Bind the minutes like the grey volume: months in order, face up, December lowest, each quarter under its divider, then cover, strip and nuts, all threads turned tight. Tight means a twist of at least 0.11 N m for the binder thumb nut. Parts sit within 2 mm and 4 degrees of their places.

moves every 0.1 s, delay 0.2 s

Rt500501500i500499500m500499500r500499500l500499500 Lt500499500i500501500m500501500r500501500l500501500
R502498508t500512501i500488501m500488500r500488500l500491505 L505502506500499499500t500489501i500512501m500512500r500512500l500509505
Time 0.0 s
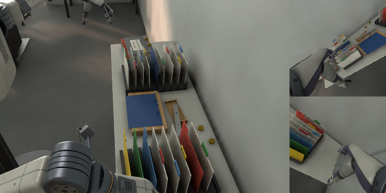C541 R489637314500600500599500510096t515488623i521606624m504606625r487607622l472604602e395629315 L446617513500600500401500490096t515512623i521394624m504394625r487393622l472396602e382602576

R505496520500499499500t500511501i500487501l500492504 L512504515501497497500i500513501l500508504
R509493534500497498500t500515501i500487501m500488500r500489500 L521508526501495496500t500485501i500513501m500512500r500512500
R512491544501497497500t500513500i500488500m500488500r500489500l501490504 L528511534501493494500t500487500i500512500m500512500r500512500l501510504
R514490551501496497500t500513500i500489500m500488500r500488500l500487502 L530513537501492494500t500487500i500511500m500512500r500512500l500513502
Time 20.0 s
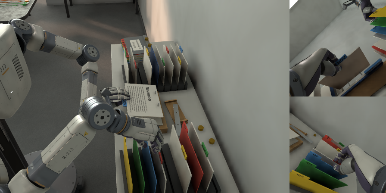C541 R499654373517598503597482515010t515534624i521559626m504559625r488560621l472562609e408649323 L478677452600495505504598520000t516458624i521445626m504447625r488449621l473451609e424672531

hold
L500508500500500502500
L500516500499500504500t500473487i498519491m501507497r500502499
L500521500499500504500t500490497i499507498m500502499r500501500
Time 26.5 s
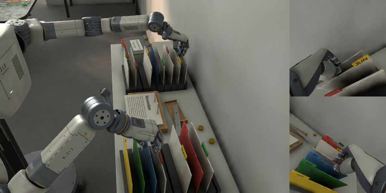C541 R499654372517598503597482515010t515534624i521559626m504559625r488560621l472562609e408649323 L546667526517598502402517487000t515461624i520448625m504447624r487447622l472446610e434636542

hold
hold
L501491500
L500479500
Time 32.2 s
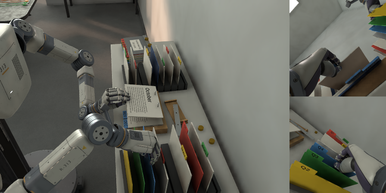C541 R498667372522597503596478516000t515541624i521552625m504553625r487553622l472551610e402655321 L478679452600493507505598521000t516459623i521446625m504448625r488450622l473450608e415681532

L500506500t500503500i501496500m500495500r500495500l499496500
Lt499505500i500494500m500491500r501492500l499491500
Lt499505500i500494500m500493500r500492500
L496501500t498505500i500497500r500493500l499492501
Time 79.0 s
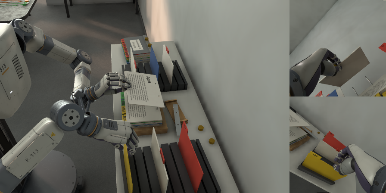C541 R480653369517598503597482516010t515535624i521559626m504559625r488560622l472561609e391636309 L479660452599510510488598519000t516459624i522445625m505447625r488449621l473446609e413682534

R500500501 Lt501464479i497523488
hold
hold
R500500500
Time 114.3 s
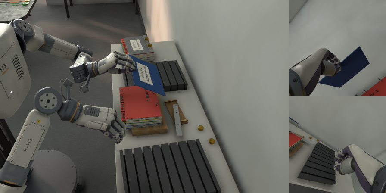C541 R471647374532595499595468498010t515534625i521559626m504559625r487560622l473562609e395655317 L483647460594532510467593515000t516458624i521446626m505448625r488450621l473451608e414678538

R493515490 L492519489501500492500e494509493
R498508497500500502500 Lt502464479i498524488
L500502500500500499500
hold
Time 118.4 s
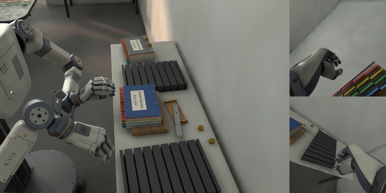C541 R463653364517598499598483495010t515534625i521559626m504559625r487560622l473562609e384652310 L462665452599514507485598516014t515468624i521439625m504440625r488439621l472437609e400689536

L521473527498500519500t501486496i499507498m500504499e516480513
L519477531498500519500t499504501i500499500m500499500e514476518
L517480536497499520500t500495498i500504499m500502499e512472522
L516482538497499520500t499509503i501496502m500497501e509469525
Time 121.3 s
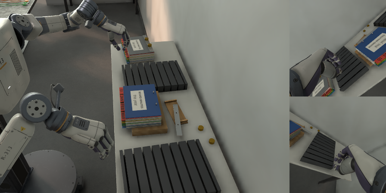C541 R463646364517598499598483495010t515534625i521559626m504559625r487560622l473562609e384645310 L470646509517599499402517505010t515465624i521441626m504440625r488440621l472438609e397642572

R500480500e499478500 L500479500e499478500
R500483500e497478499 L500483500e497478501
R500490500e497485499 L500490500e497486501
R500497500 L500497500e498494501
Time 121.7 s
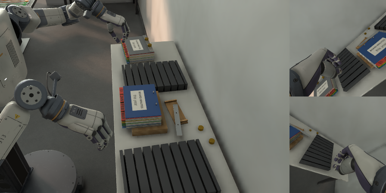C541 R463635364517598499598483495010t515534625i521559626m504559625r487560622l473562609e384633310 L470635509517599499402517505010t515465624i521441626m504440625r488440621l472438609e397631571

hold
hold
hold
hold
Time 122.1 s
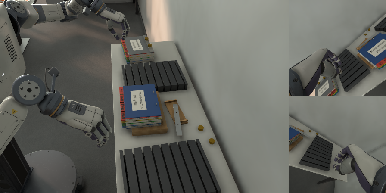C541 R463633364517599499598483495010t515534625i521559626m504559625r487560622l473562609e383631310 L470633509517598499402517505010t515465624i521441626m504440625r488440621l472438609e397629572

B500500502
B499500508
B498500518
B497499529
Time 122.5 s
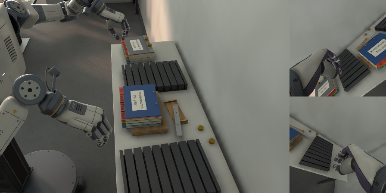C541 R463633364517599499598483495010t515534625i521559626m504559625r487560622l473562609e384631310 L470633509517599499402517505010t515465624i521441626m504440625r488440621l472438609e396629572

B496499539
B495500548
B495500556
B494499563
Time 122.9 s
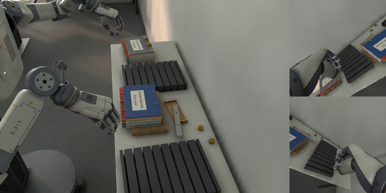C541 R470633379517599501598483507010t515534625i521559626m504559625r487560622l473562609e398631316 L459633524517598501402517493010t515465624i521441626m504440625r488440621l472438609e379629577

B493500568
B492501573
B492501576
B492501577
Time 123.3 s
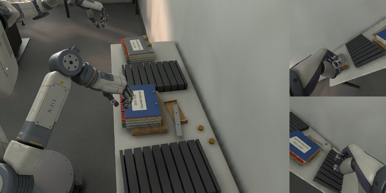C541 R477634403516599504595483524010t515534625i521559626m504559625r487560622l473562609e414631326 L440633544517598504405517476010t515465624i521441626m504440625r488440621l472438609e356629581

B492502577
B492503576
B492502574
B493503569
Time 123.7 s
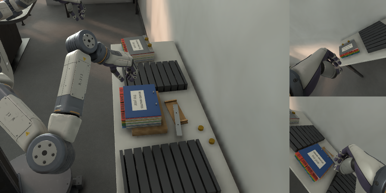C541 R478633437515599508587483546010t515534625i521559626m504559625r487560622l473562609e436631347 L410633565515598508413517454010t515465624i521441626m504440625r488440621l472438609e319629581

B495503563
B496502555
B496503548
B497502537
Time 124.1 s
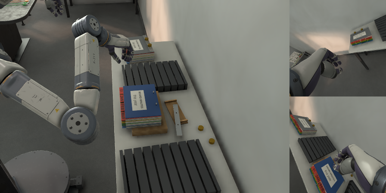C541 R473633466513599511576483563010t515534625i521559626m504559625r487560622l473562609e450631370 L380633578513598511424517437010t515465624i521441626m504440625r488440621l472438609e286629574

B498501529
B499501518
B499501508
hold
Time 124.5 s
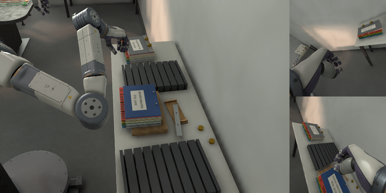C541 R468633482512599512568483571010t515534625i521559626m504559625r487560622l473562609e457631387 L363633582512598513432517429010t515465624i521441626m504440625r488440621l472438609e267629567

hold
hold
Rt500496500i500506501m500498498
Rt500483502i499521503m501488487r501492495l501496499
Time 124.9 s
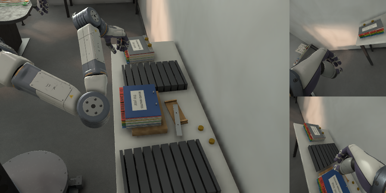C541 R468633482512599513568483571010t515534625i521559626m504559625r487560622l473562609e457631387 L362633582512598513432517429010t515465624i521441626m504440625r488440621l472438609e267629567

Rt500467502i496536501m502482468r502480476l505483488
Rt500460498i495539497m502488459r503479457l508476470
Rt500469496i495527495m501496467r501491455l505483459
Rm501500482r500500469l501494465
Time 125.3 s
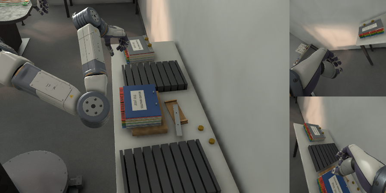C541 R468633482512599513568483571039t514511627i519587629m505543603r489545607l476550603e457631387 L362633582512599513432517429010t515465624i521441626m504440625r488440621l472438609e267629567

Rr500501490l499501480
Rm500501495r500500498l500500495
R501500499t501505501i500495501r500500498l500500497
R510501495499503500500t501511501i500488501r500501497
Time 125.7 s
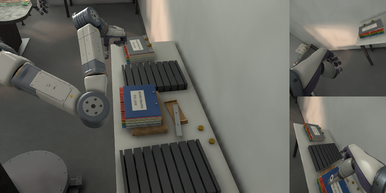C541 R468633482512599513568483571070t515488623i515605624m506542577r490539569l478539562e457631387 L362633582512599513432517429010t515465624i521441626m504440625r488440621l472438609e267629567

R521502489499506500500t500514501i500488501
R533505483498509501500t500512497i500492499
R540508478498511501500t500511492i500491490
R544511476498513501500t500513483i500489484
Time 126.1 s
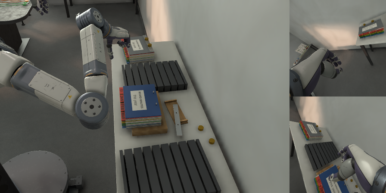C541 R473634479512599511572484568053t515500624i515592626m506544574r490540567l478539560e457630385 L362633582512599513432517429010t515465624i521441626m504440625r488440621l472438609e267629567

R544514476498513500500t501510485i501489483
R544517477498513500500t500511489i501490490
R543519477497513500500t500503499i500499501
R542522477497513501500t500510497i501492497m500500498r500500498l501500498
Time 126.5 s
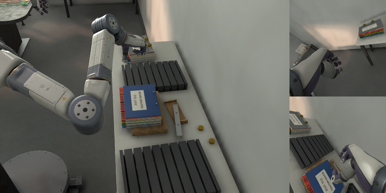C541 R490639469512599506582487555031t516515608i516578609m506544574r490540566l478539560e454627377 L362633582512598513432517429010t515465624i521441626m504440625r488440621l472438609e267629567

R541524478498513501500t501504499i501496499m500500501r500500499l501500500
R540526479498513501500i501500498m500500501
R539529479498513501500t500499500i500497500m500500501
R537532481498513501500t500508498i501489496m500500497r500501498l500501498
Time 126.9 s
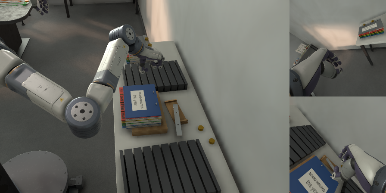C541 R507648459511599501591490540019t517523606i517571607m506544574r490540565l479539559e453626374 L362633582512599513432517429010t515465624i521441626m504440625r488440621l472438609e267629567

R535535481498513501500t500499500i500498499m500499500r500500501l500501500
R532538483498513501500t500499501i499502501m500500501r500500501l500500501
R530539484498513501500m500500502l500499501
R526542487498513501500
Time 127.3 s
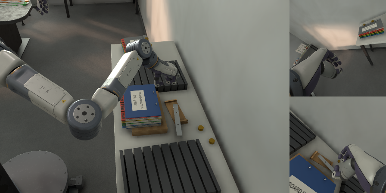C541 R523663450508600496598493521017t517524606i517569606m506543574r490540566l479540559e452632377 L362633582512599513432517429010t515465624i521441626m504440625r488440621l472438609e267629567

R522545489498512501500i500501500
R517548492499512501500
R513548494499511501500
R507540496499508501500
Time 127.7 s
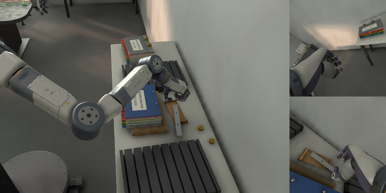C541 R531678445505600493600496506019t516523607i517571608m506544574r490540566l479539559e452637381 L362633582512599513432517429010t515465624i521441626m504440625r488440621l472438609e267629567

R503527498e498508507
R501513499e499502501
R500504500
hold
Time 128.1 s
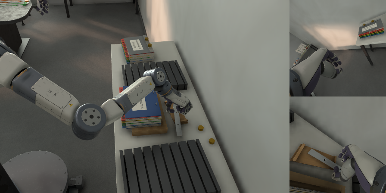C541 R534693444503600491600497497020t516523607i517571607m506544574r490540566l479539559e451644387 L363633582512599513432517429010t515465624i521441626m504440625r488440621l472438609e267629567

hold
hold
R500508500500500499500
R499516501
R499519501500500499500
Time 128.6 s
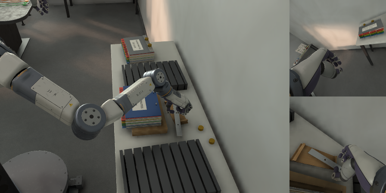C541 R534693444503600492600497497020t516523607i517571607m506544574r490540566l479539559e451644387 L362633582512599513432517429010t515465624i521441626m504440625r488440621l472438609e267629567

R499516501500500499500
R499513500
R499510500
R500505500
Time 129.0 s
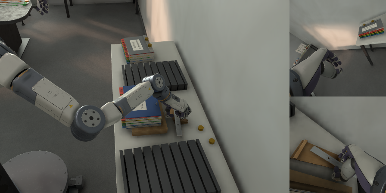C541 R534700444505600491600495497020t516523607i517571607m506544574r490540566l479539559e450646387 L362633582512599513432517429010t515465624i521441626m504440625r488440621l472438609e267629567

hold
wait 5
R501499501
hold
hold
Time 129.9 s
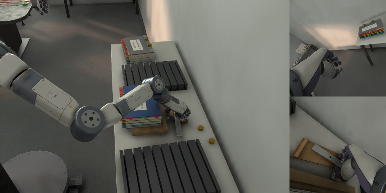C541 R533702444505600491600495497020t516523607i517571607m506544574r490540566l479539559e450647388 L362633582512599513432517429010t515465624i521441626m504440625r488440621l472438609e267629567

hold
Rt501505500i501495501
hold
hold
Ri500494500
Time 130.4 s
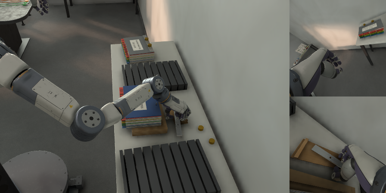C541 R534702444505600491600495497018t517523607i517570608m506544574r490540566l479539559e450647388 L362633582512599513432517429010t515465624i521441626m504440625r488440621l472438609e267629567

Rt500501500i500494500
Rt499497500i500494500
Ri501494499
Rt500502499i500497498m500500499r500500499
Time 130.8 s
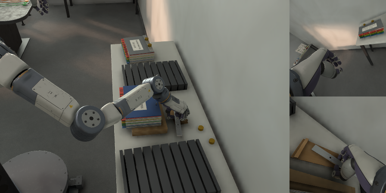C541 R534702444505600491600495497010t517528607i518563609m506544574r490540566l479539559e450647388 L362633582512599513432517429010t515465624i521441626m504440625r488440621l472438609e267629567

Rt501506498i501496497m500500497r500500497l500501498
Rt501510497i501495496l501500497
Rt500507497i501493496m500500497r500500497l501501497
Rt500507497i502490496m500500497r500500497l501501497
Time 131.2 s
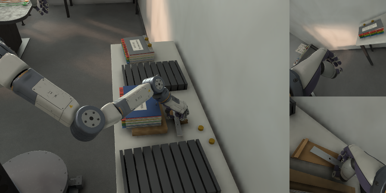C541 R534702444505600491600495497009t518528607i518561608m506544572r490540564l478539558e450647388 L362633582512599513432517429010t515465624i521441626m504440625r488440621l472438609e267629567

Rm500500497r500500497
Ri502490496m500500497r500500497l500500498
Rm500500497r500500497l500500498
hold
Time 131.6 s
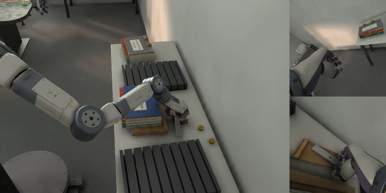C541 R534701444505600491600495497008t518530607i518561609m506544569r490540561l479540555e450647388 L362633582512598513432517429010t515465624i521441626m504440625r488440621l472438609e267629567

R499497500m500500497r500501497l500501498
R497490501
R492475504501499500500
R486461507501498500500i501490494m500501498r500501499l500501499
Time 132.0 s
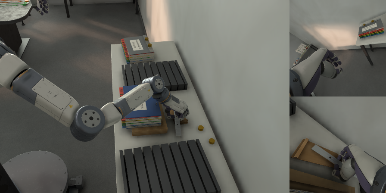C541 R533701444505600491600495497008t518530607i518561609m506544565r490541558l479541553e450647387 L362633582512599513432517429010t515465624i521441626m504440625r488440621l472438609e267629567

R478453512502496500500
R473452515504494500500e503481483
R467458518504493501500i502490494r499501499
R463465519504493501500
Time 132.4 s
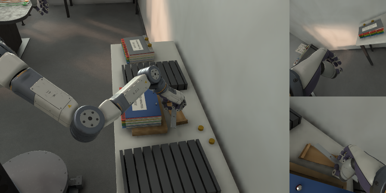C541 R527685448506600494600494501008t518531606i518561609m506545563r490542557l478542551e451641382 L362633582512599513432517429010t515465624i521441626m504440625r488440621l472438609e267629567

R467481517503495501500
R476496513503496501500
R487503507
hold
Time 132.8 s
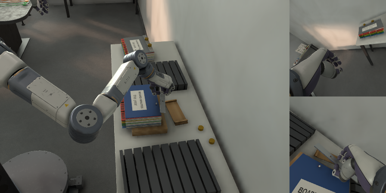C541 R514674455506600499599494508007t519531606i518561609m506545563r490542556l478542551e450639379 L362633582512599513432517429010t515465624i521441626m504440625r488440621l472438609e267629567

hold
Rt498505498r500501500
hold
hold
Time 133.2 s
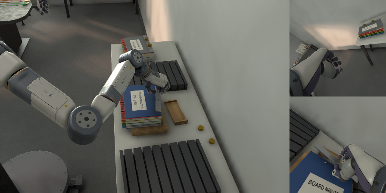C541 R512675457505600500599495510007t519531606i518561609m506545563r490542556l478542551e450639378 L362633582512599513432517429010t515465624i521441626m504440625r488440621l472438609e267629567

R498501500499498497500
R495502500499496493500
R494503500499494490500
R493504500499493490500
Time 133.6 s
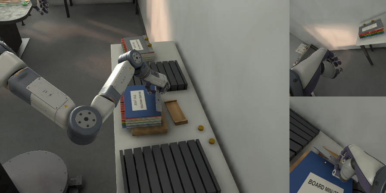C541 R512675457508600500599492512007t518531607i518561609m506545563r490543556l478542551e450639378 L363633582512599513432517429010t515465624i521441626m504440625r488440621l472438609e267629567

R494504500499493491500
R495503500499494492500
R497501500
R498501500
